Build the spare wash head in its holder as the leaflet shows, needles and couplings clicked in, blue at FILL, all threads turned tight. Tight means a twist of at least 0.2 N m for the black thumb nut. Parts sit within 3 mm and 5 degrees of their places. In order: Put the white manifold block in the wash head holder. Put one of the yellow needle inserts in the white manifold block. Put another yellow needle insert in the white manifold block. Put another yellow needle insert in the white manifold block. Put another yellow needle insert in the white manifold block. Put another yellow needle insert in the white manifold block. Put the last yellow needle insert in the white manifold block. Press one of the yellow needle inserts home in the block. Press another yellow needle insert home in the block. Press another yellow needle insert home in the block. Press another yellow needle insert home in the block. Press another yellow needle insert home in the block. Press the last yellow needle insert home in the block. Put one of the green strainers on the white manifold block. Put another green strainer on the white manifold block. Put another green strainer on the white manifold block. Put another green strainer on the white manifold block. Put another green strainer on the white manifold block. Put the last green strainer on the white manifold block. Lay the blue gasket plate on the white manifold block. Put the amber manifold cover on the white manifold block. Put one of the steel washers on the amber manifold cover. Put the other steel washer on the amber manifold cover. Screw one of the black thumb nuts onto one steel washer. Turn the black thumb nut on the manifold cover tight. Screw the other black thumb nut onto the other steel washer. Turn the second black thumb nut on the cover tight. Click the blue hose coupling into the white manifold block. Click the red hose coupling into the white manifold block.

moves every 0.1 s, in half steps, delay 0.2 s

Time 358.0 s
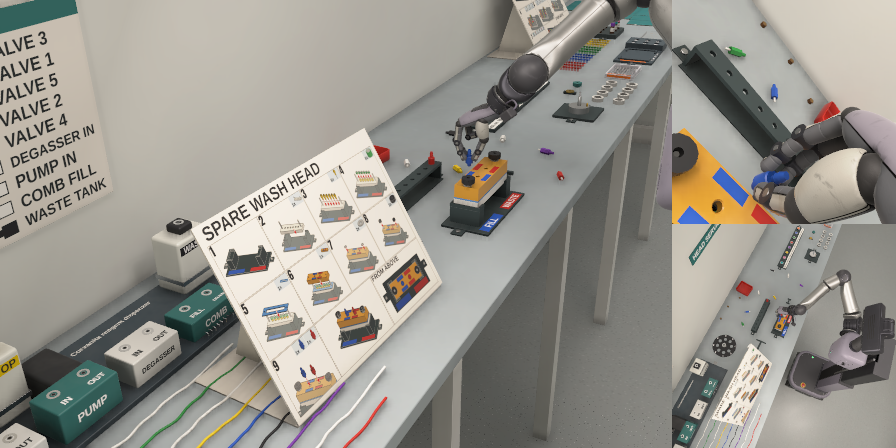C527 R562648604497600502415497553007t513531604i520550605m504550605r491536547e643571621

R502500493
R500498496500500500500
hold
hold
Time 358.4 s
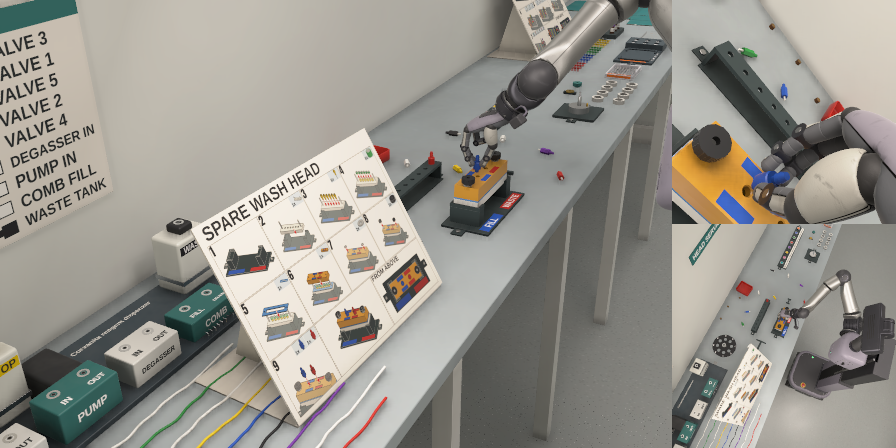C527 R563649601497600502415497552007t513530604i520550604m504550605r491536547e643571621

R501502497499500498500
R501504497499500496500
R502508499
R502508499498500494500
R500508500
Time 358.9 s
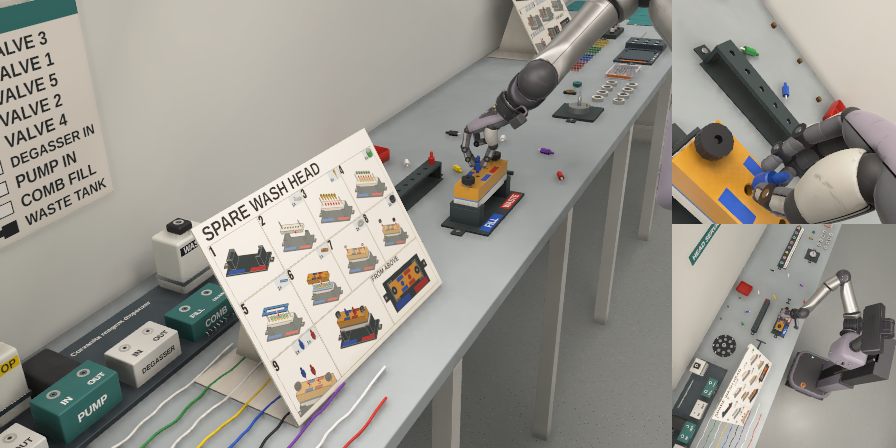C527 R563649601498600501415498552007t513530604i520550604m504550605r491536547e643571621

R500508500
R499508498
R499508498
R499508498
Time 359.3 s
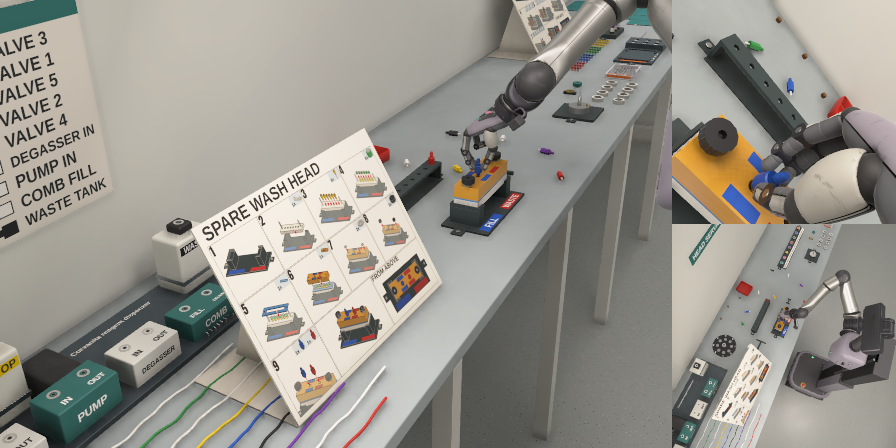C527 R563651601500600500415500552007t513530604i520550604m504550605r491536547e642571621

R501508497t500511496i498494498m501493497
R501510497t500513496i498493498m501492497
R501510497t500515495
R501510497i499492497m500491496
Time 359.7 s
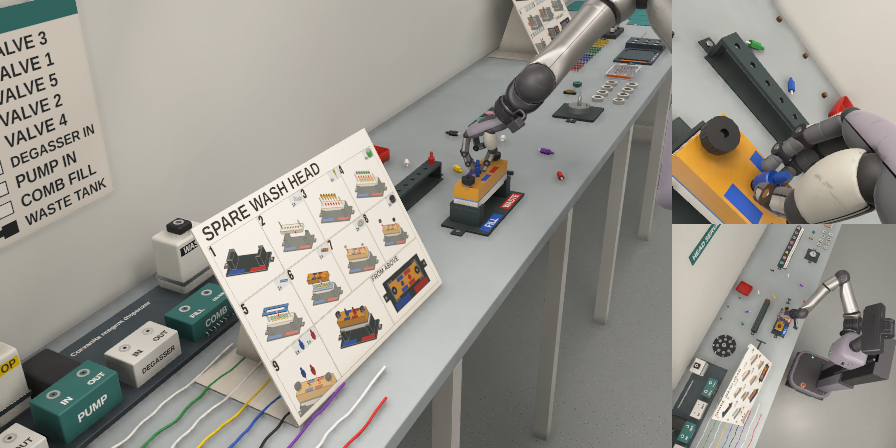C527 R563652601500600500415500552007t513530604i520550604m505550605r491536547e642572621

Rt501516494
hold
hold
R500508496503500501500t502520492i498491497m499488495
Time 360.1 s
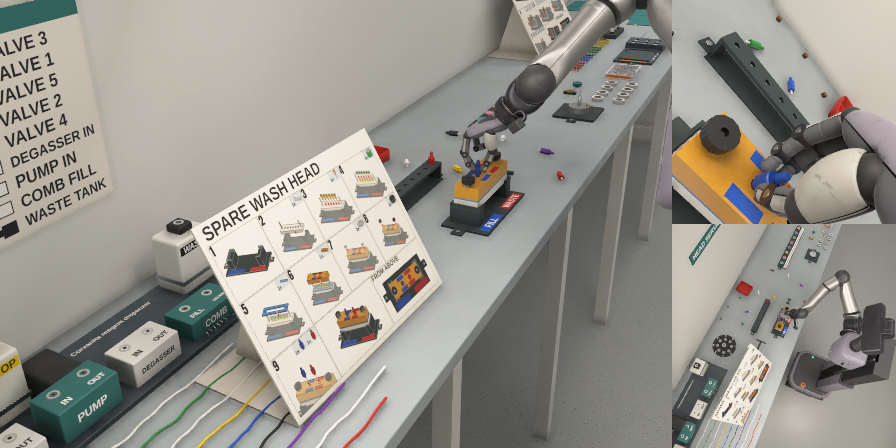C527 R563652601500600500415499552007t512531604i520549604m506551605r491536547e642572621

R502510495505500502500t503521491
R502512495
R501516497504500499500t503521491m499487494
R501520497
